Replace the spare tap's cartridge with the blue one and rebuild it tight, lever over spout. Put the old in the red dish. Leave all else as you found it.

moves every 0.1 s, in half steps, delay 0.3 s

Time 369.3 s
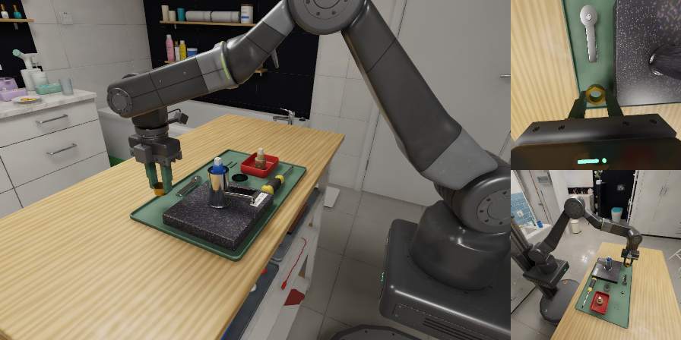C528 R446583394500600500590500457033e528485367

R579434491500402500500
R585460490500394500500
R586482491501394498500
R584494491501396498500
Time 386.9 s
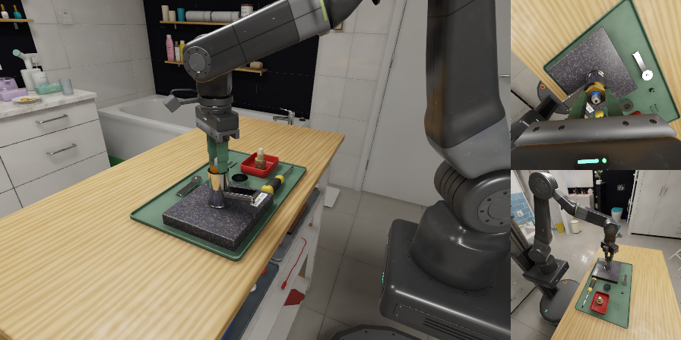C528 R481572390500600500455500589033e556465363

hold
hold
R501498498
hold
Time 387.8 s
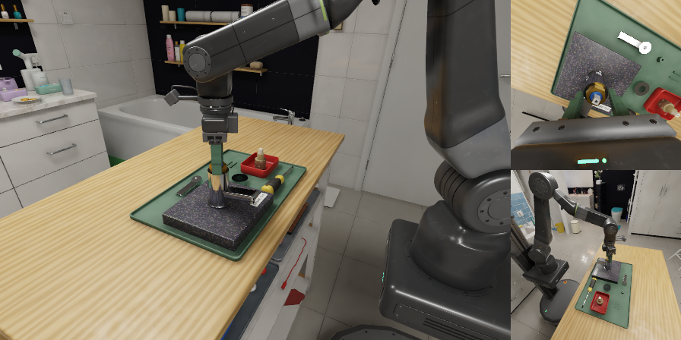C528 R480572390500600500494500600047e556465363

R502498501500396500500
R502498501500396500500
R503498499500394500500
R503498499500394500500
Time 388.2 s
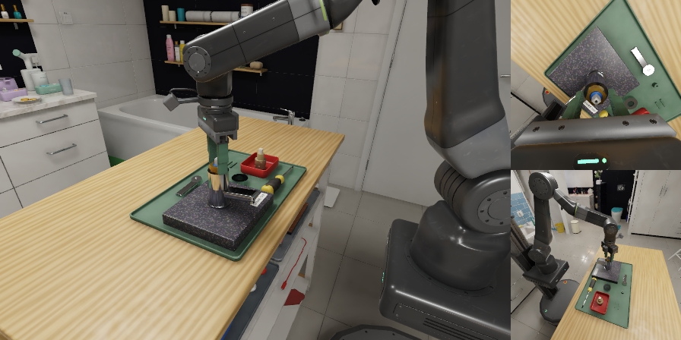C528 R480572390500600500438500579047e555466363

R503500499500396500500
R502500501500396500500
R503498499500396500500
R503498499499394502500
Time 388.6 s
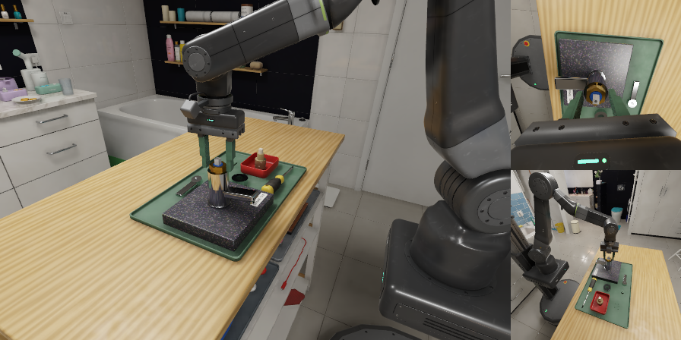C528 R480572390500600500402500521047e555466363

R503498499499394502500
R502498501500396500500
R502498501500396500500
R503500499500396500500
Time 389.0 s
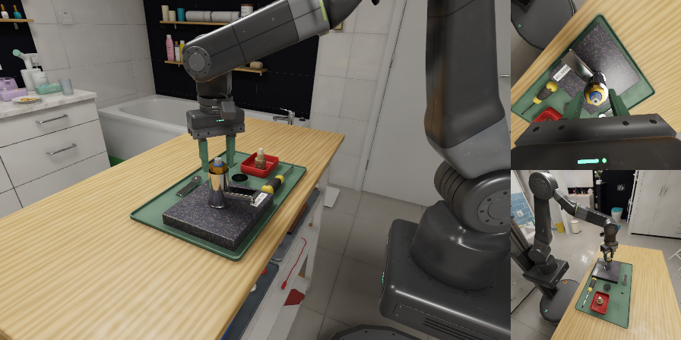C528 R480572390500600500416500446047e556465363

R503498499502402501460
R503498499502438501460
R503498499500478500460
R503500499500496500462
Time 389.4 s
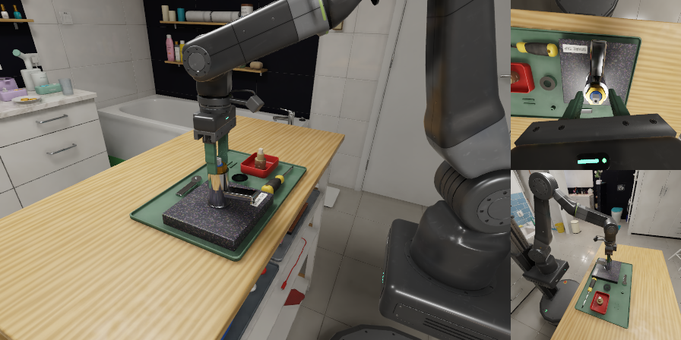C528 R480572390500600499478500402047e555466364

R502500501500500500500
hold
hold
R503500499500546500500
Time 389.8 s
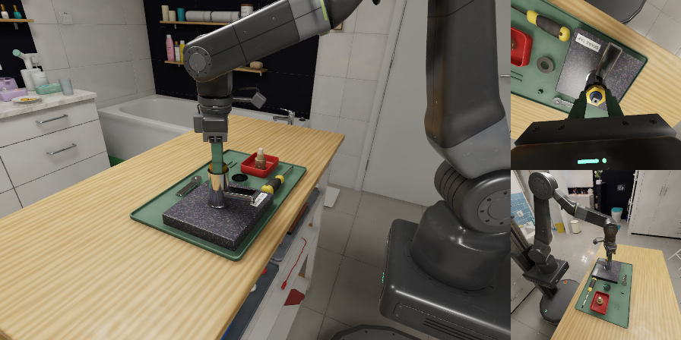C528 R481572390500600500506500400033e556465363

R503500499500590500500
R503500499500606500500
R502500501500608500500
R502500501500610500500
R502500501500608500500
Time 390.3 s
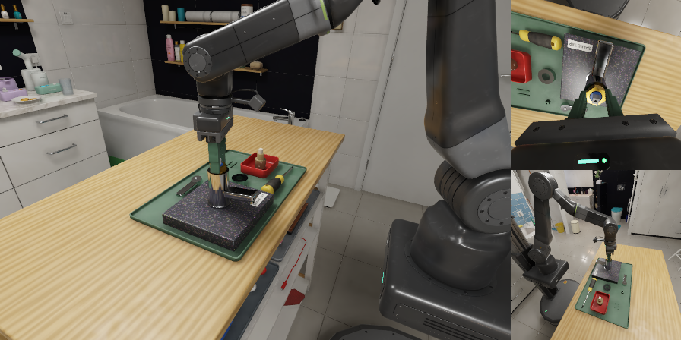C528 R481572390500600500474500404033e556465363

R502500501500608500500
R503500499500608500500
R503500499500608500500
R503500499500608500500
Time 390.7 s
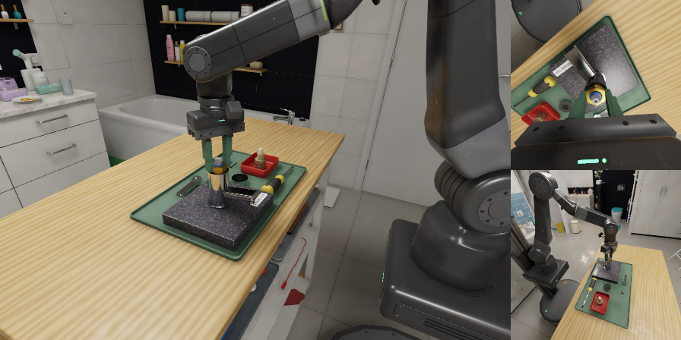C528 R481572390500600500412500452033e556465363

R502500501500610500500
R502500501499610502500
R502500501499608502500
R502500501500600500500
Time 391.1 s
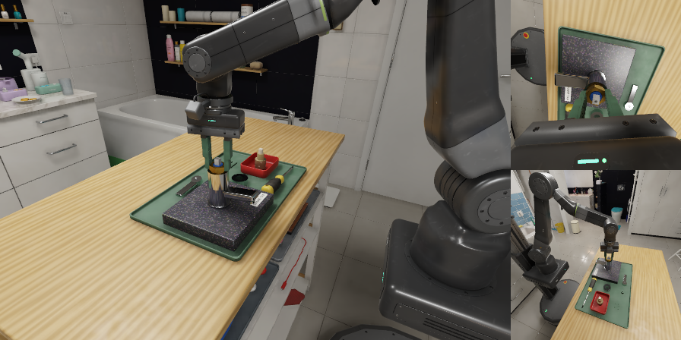C528 R481572390500600500405500531033e555466363

R503500499500564500500
hold
hold
hold
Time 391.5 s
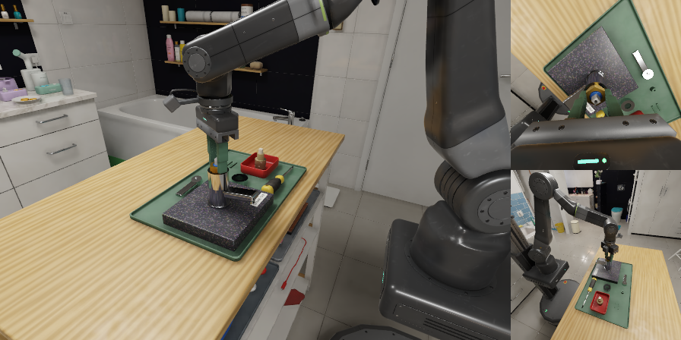C528 R480572390500600500459500591033e555466363

R502500501500506500514
hold
hold
hold
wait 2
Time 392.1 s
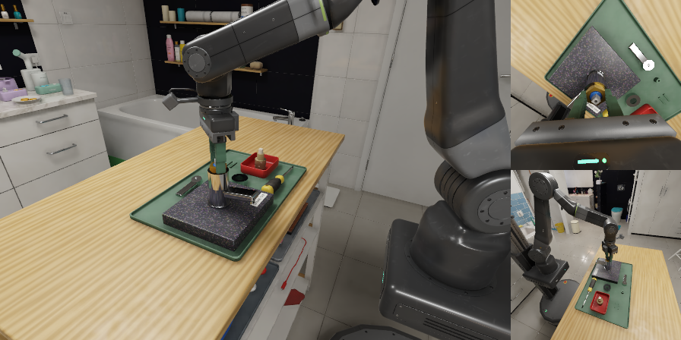C528 R481572390500600500462500593033e555466363

R503486499
R503466499
R504452505499496502521
R508446517499490502500
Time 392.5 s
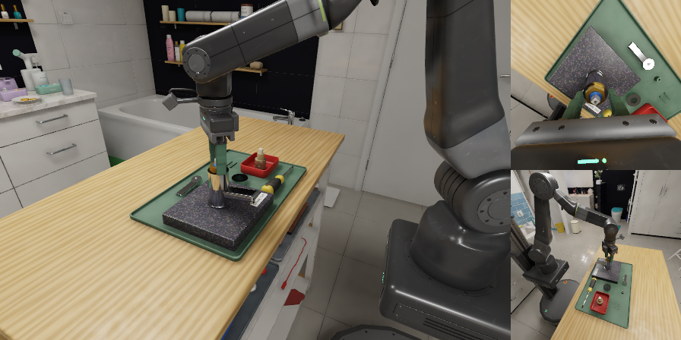C528 R480572390500600500464500593047e555466363

R514456545500474500500
R526478583500454500500
R533504609500438500500
R535524620500432500500
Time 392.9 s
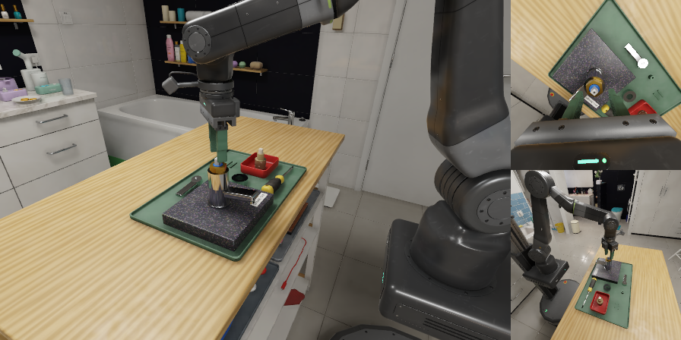C528 R481563392500600500461500592047e559464364

R533550609502438501500
R528582586502450501500
R519600557503466499500
R510602530501482498500
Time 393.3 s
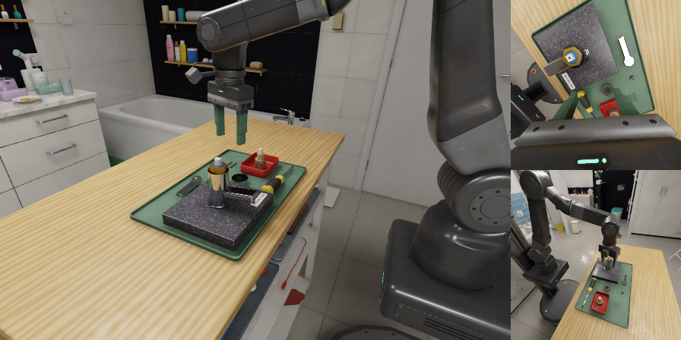C528 R487563413500600499427501569068e560464372

R505584510500492500500
R503556499
R502530497502500501500
hold
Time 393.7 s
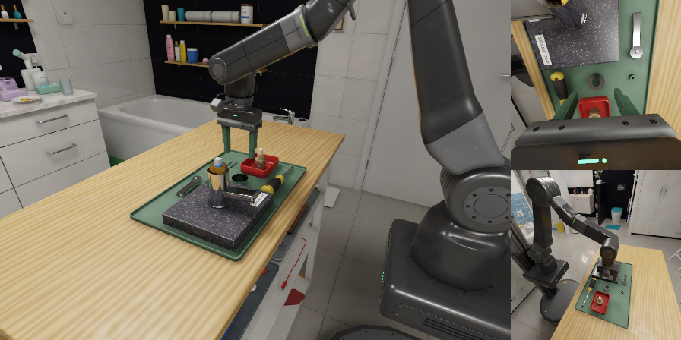C528 R491583427500600499411501547068e551471381

hold
hold
R501510498
R501522498
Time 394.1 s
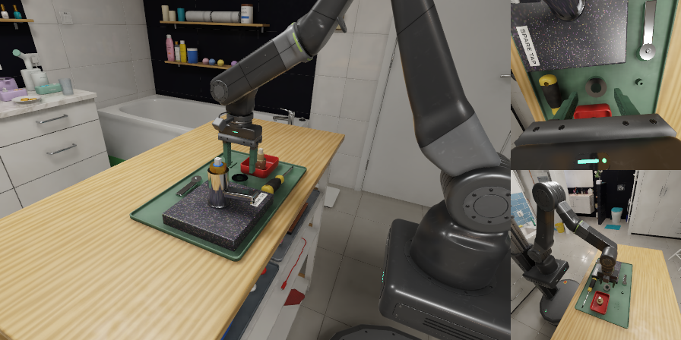C528 R491591427500600500411500546068e547473383

R503536499
R502544501
R500536500
R501522498
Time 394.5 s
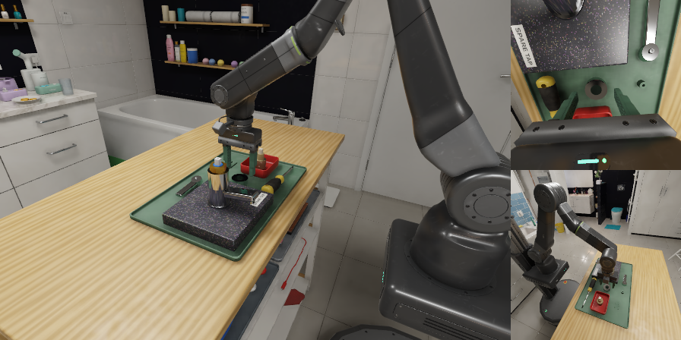C528 R491596427500600500411500546068e545475384

hold
hold
hold
R500500500500500500460
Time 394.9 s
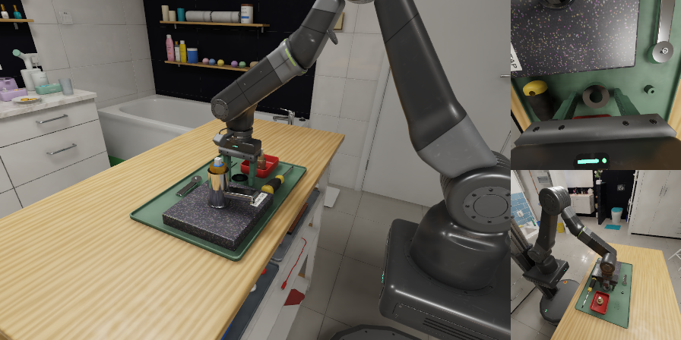C528 R491602427500600500411500546068e542477385

R500500500500500500460
R503498499500500500460
R503498499500500500460
R501498498500500500490
R501498498500500500490
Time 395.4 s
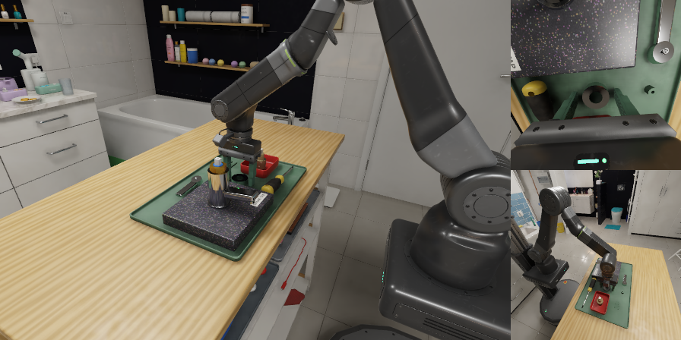C528 R491602427500600500411500546058e542478385

R501498498500500500490
hold
hold
hold
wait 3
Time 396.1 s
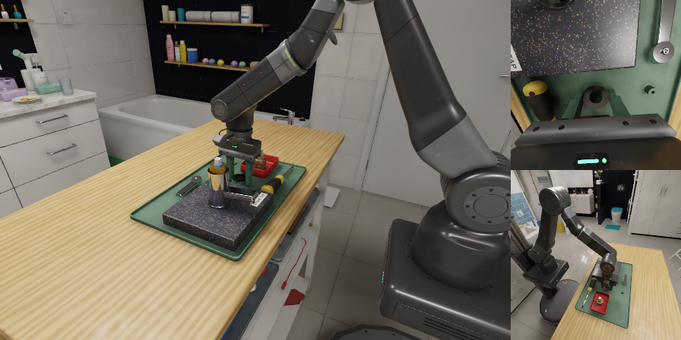C528 R491602427500600500411500546047e542478385

hold
R502480501
R503458499
R501424498502498501500
R500396493500494500500
R496382481500484500500
R492384464500470500500
R485398441500448500500
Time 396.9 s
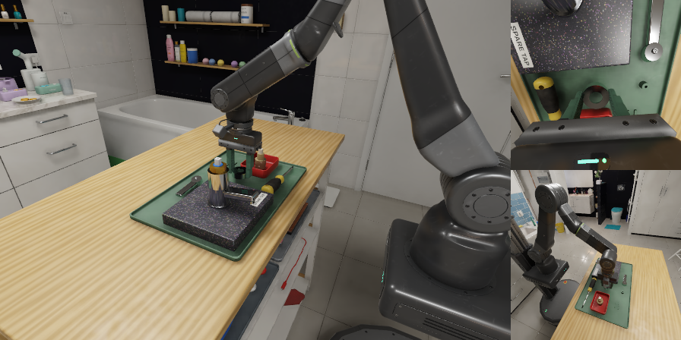C528 R491593427500600500411500545047e547474383

R479414418500430500500
R473438400498414499500
R470460391498404499500
R473484397500410500500
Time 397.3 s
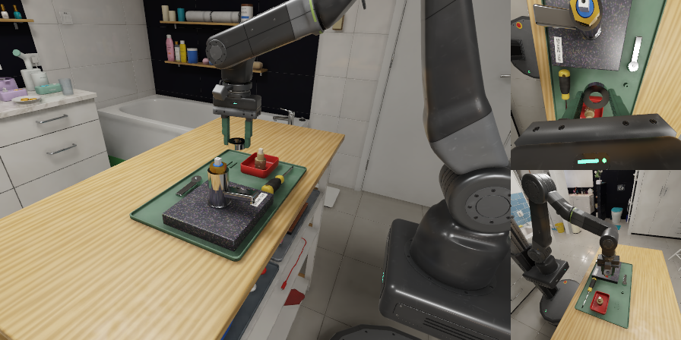C528 R489569419500600500403499523047e558466375

R478498415500426500500
R488512448500452500500
R493520477497478501500
R499516494497494501500
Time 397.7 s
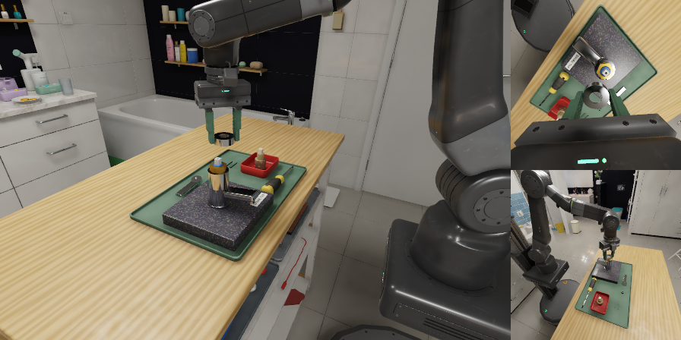C528 R482559395500600501412500452047e561463364

hold
hold
hold
hold
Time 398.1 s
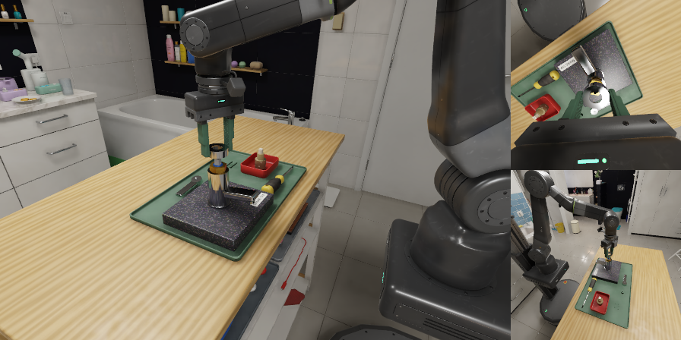C528 R480563390500600500421500438047e559464363

R503508499
R503520499
R503530499
R503534499
R503528499
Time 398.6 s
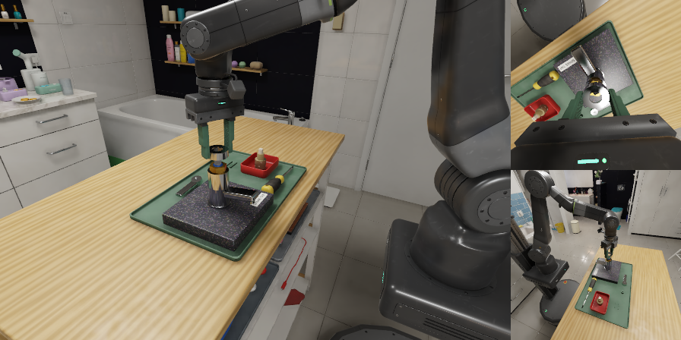C528 R480564390500600500421500439047e559464363

R503520499502500501510
R503510499502500501508
hold
hold
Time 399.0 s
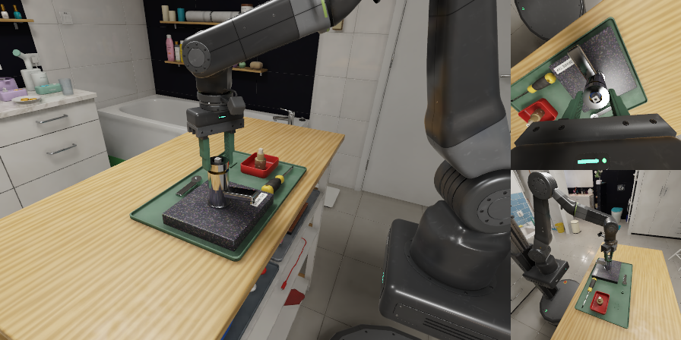C528 R481571390500600500421500439047e556465363

hold
hold
R502496501
R502488501
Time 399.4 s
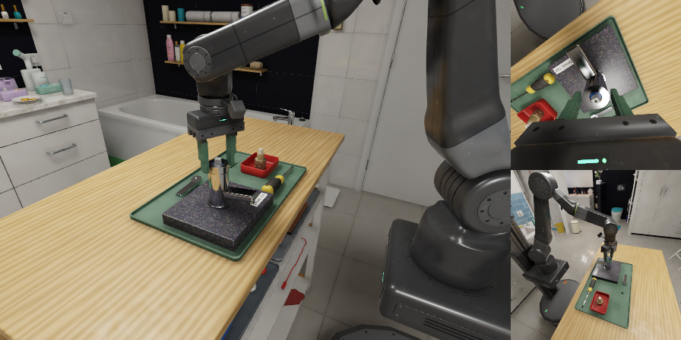C528 R481572390500600500421500439055e556465363

R503478499
R503476499
R503478499
hold
hold
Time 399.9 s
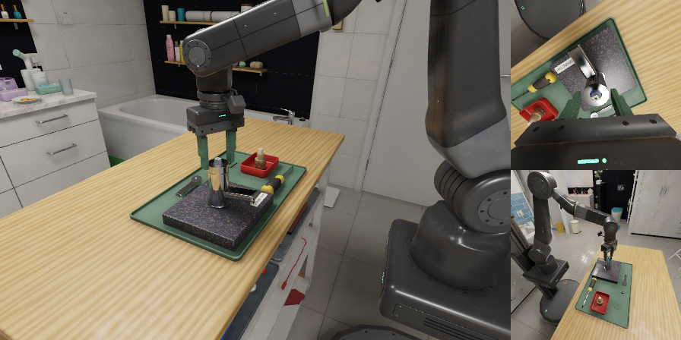C528 R481569390500600500421500439055e557465363

R502500501500500500472
hold
hold
hold
hold
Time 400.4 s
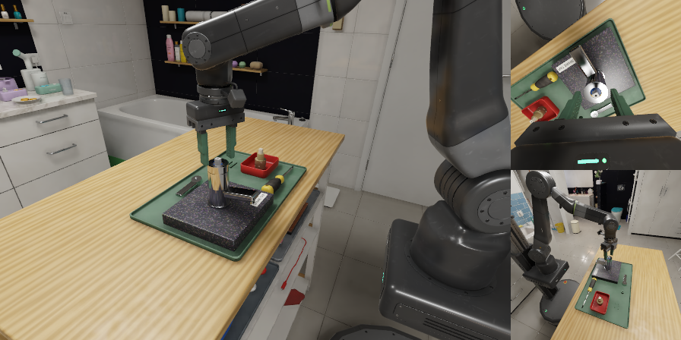C528 R481567390500600500421500439055e558464363

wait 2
R501506498
R501514498
R503518499
R504520500
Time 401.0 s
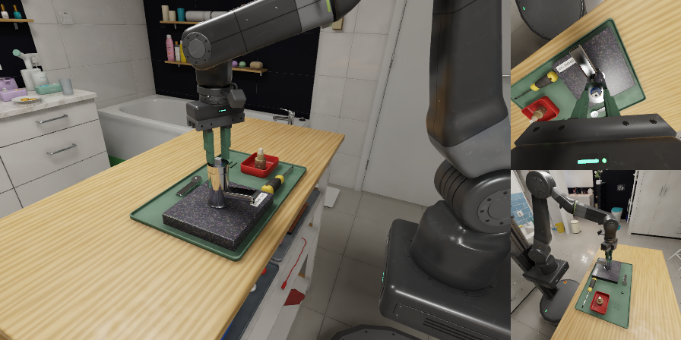C528 R481567390500600500421500439027e558464363

R504528500
R503534499
hold
R503534499
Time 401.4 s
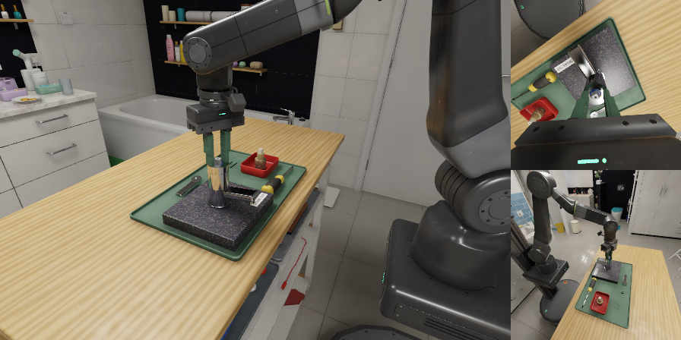C528 R480569390499600500421500439027e557465363

hold
hold
R503514499
R503492499
R501466503498494499500
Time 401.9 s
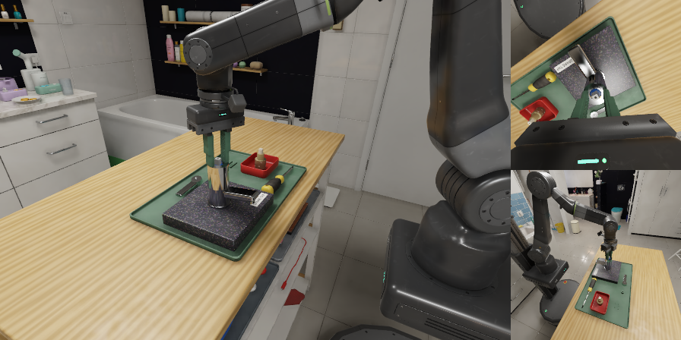C528 R480569390499600501421500439027e557465363

R497444508498482499512
R485458519497456498500
R471484534496426495500
R461498546496402491500
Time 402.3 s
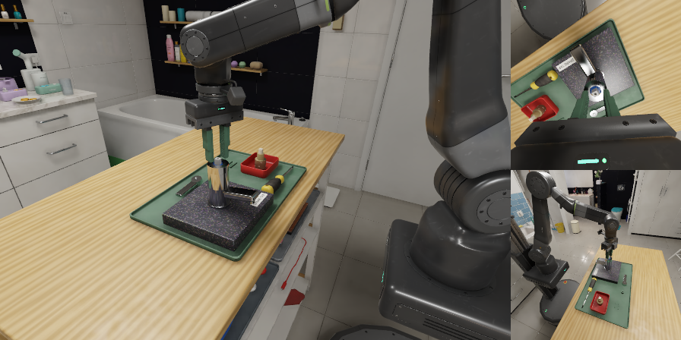C528 R480564390500600500423500436027e558465363

R458498551498388489500
R457498556498384489500
R457502556500382488500
R456512558504382490500
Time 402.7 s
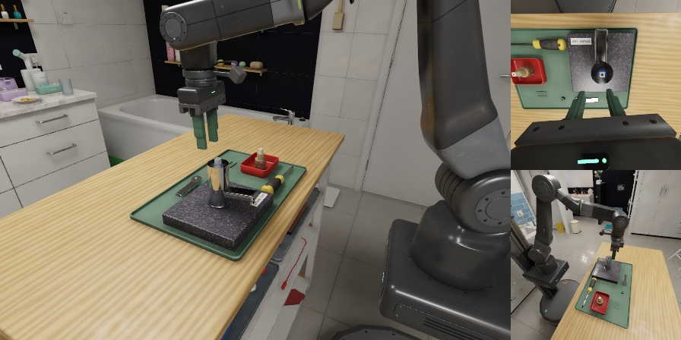C528 R473561398506600499472501404039e552468366

R457530556507386493500
R462566549507402493500
R468596539508422495500
R481608523506452499500
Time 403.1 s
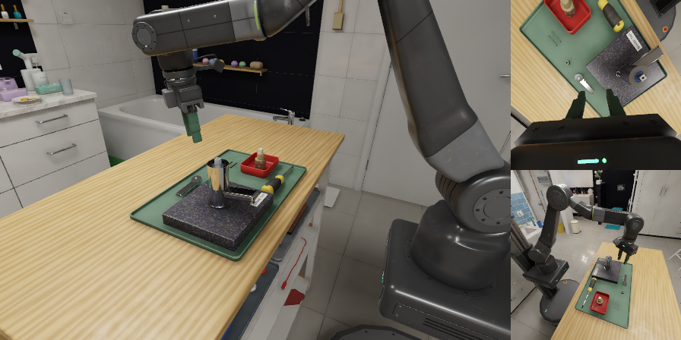C528 R462564412512599510564500423039e537478372

R494596510502478501500
R500570500
R503542499
R503518499
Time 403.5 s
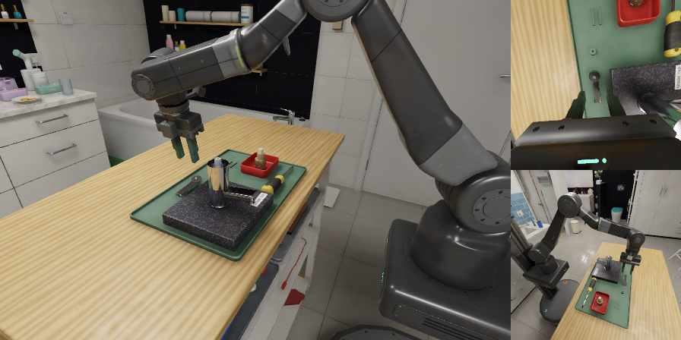C528 R457583418510598517588500453039e529485374

R503506499
hold
hold
R502508501
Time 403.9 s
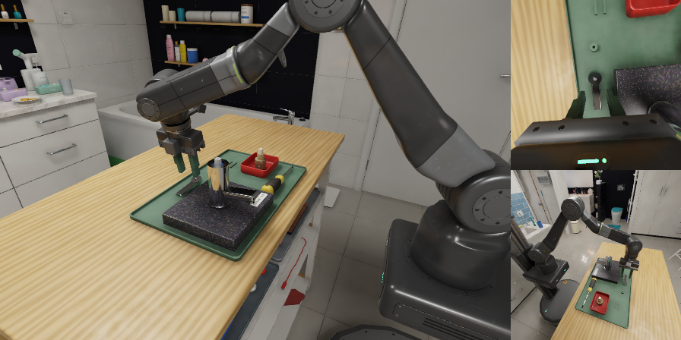C528 R457591418509598517589500454039e526489375

R502522501
R503536499
R501542498
R501536498
R502522501
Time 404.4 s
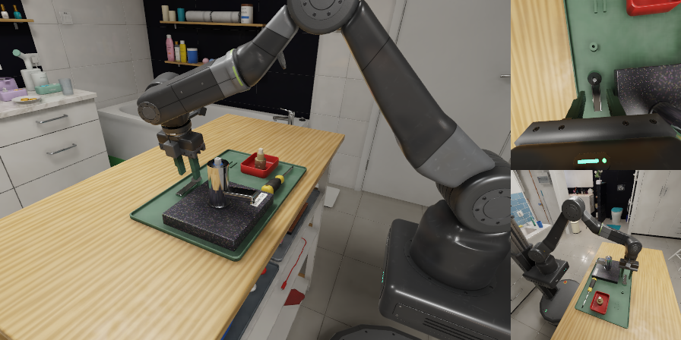C528 R457593418509598517589500454039e525490375

R502510501
hold
hold
R503498499500498500461
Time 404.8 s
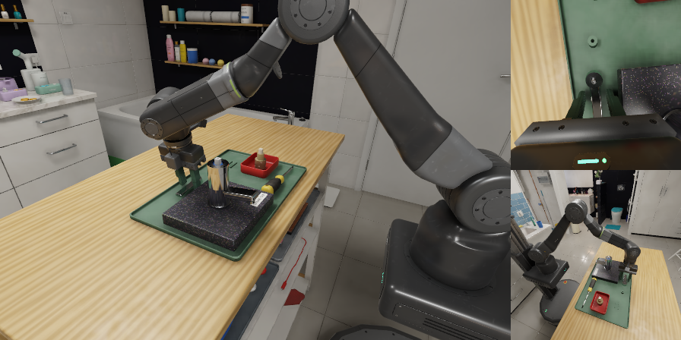C528 R457601418509598517589500454039e523493375

hold
hold
hold
hold
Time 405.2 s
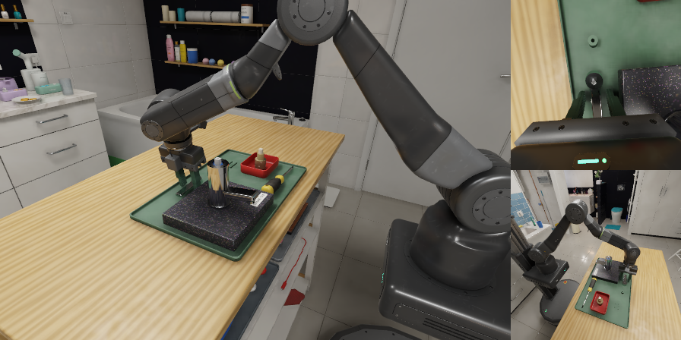C528 R457601418509598517589500455039e522493375

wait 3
R503480499
R503458499
R503424499
R504398498500496500500
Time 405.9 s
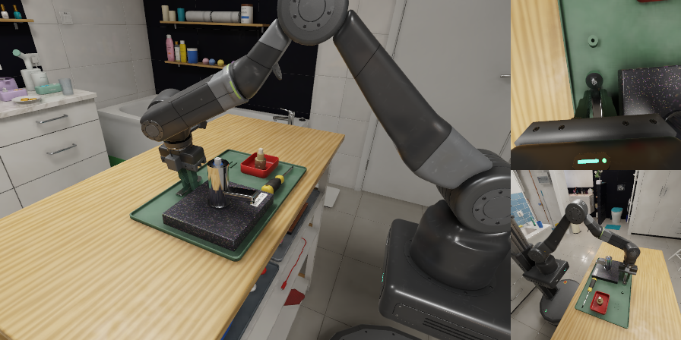C528 R457601418509598517589500455019e522493375

R511384490499484502500
R521384478496470502500
R536392461493446500500
R550408447490424501500
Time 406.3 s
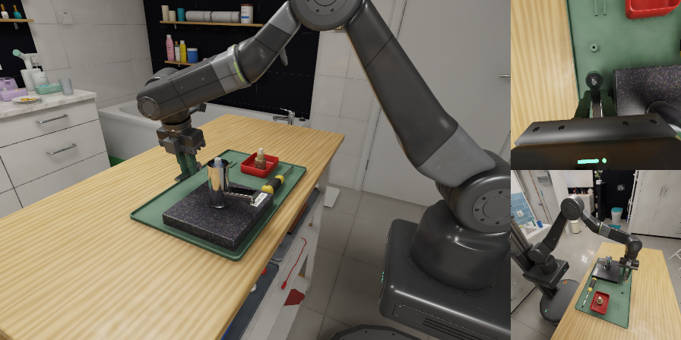C528 R457587417508598517590500456019e528487374

R562434435488406500500
R569458428488396497500
R572480425487392494500
R571494429488396493500
